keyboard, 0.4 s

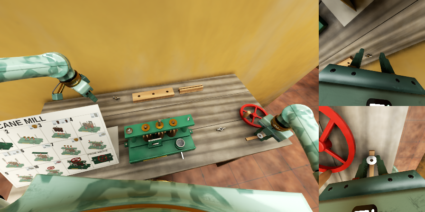R 512 608 233, -1 100 -2, 44 -2 -90, 26. L -333 471 378, 8 99 13, -84 0 54, 46. Base. Camera 622, 0 82 57, 100 0 0

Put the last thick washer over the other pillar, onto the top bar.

R> a15 r36 w2 x26
